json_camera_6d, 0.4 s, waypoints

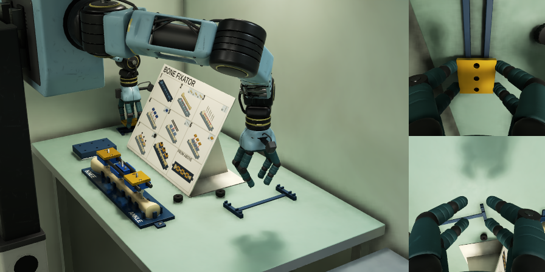R 127 101 1507, 0 93 38, -95 12 -29, 24, tips 18 -20 131, 19 21 131, -19 20 131, -19 -20 131. L -258 -53 2175, 1 93 37, 42 34 -84, 46, tips 19 30 130, 19 -32 131, -19 -32 131, -19 31 131. Base. Camera 795, 0 -93 -37
{"right": {"position": [0.127, 0.101, 1.507], "rotation": [0.317, 0.356, -0.879, -0.948, 0.122, -0.292], "gripper": 0.024, "thumb": [0.018, -0.020, 0.131], "index": [0.019, 0.021, 0.131], "middle": [-0.019, 0.020, 0.131], "ring": [-0.019, -0.020, 0.131]}, "left": {"position": [-0.258, -0.053, 2.175], "rotation": [0.909, -0.162, 0.385, 0.418, 0.336, -0.844], "gripper": 0.046, "thumb": [0.019, 0.030, 0.130], "index": [0.019, -0.032, 0.131], "middle": [-0.019, -0.032, 0.131], "ring": [-0.019, 0.031, 0.131]}, "base": [0.000, 0.000, 0.000]}

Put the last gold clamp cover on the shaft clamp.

{"right": {"position": [0.126, 0.101, 1.507], "rotation": [0.314, 0.350, -0.883, -0.949, 0.129, -0.286], "gripper": 0.025, "thumb": [0.018, -0.020, 0.131], "index": [0.019, 0.021, 0.131], "middle": [-0.019, 0.020, 0.131], "ring": [-0.019, -0.020, 0.131]}, "left": {"position": [-0.259, -0.141, 2.139], "rotation": [0.911, -0.153, 0.382, 0.412, 0.341, -0.845], "gripper": 0.031, "thumb": [0.019, 0.020, 0.128], "index": [0.019, -0.014, 0.127], "middle": [-0.019, -0.013, 0.127], "ring": [-0.019, 0.013, 0.127]}, "base": [0.001, 0.000, 0.000]}
